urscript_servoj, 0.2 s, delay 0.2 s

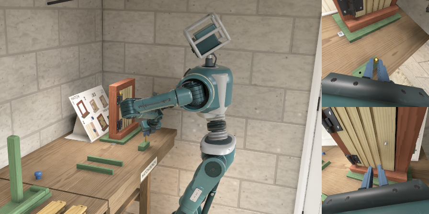R joints -1 65 -25 115 16 -15 -138, 497 -277 142, 85 38 -36, 41 -91 0, 14. L joints 75 20 -112 117 24 -54 74, 378 -66 84, 42 -50 -76, -74 -67 2, 13. Torso joints 445. Base. Camera -299 1933 804, 28 -93 -25, -96 -29 4
servoj([-0.0110, 1.1271, -0.4352, 2.0124, 0.2838, -0.2592, -2.4094]) # right
rq_move(222) # right
servoj([1.3080, 0.3561, -1.9503, 2.0353, 0.4171, -0.9382, 1.2913]) # left
rq_move(226) # left
set_torso([0.445])
set_base([0.000, 0.000, 0.0000])

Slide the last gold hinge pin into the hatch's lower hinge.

servoj([1.3928, 0.3503, -1.9008, 2.0842, 0.5244, -1.0039, 1.3081]) # left
rq_move(237) # left
set_base([0.000, 0.000, 0.0006])
